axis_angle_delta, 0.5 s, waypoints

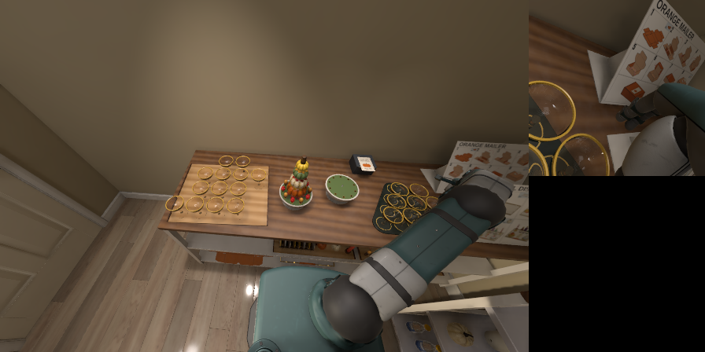R 541 -596 176, -6 -6 -100, 70 -71 0, 96, tips 15 -10 124, 21 103 125, 4 104 125. Base. Camera 17 180 858, 63 6 -77, 10 -100 0

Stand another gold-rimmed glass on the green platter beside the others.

position: 1.0 8.6 8.8; rotation: 0.15 -0.16 0.98 3.5; thumb: 0.0 0.0 0.0; index: 0.0 0.0 0.0; middle: 0.0 0.1 0.0
base: 0.0 0.0 0.0
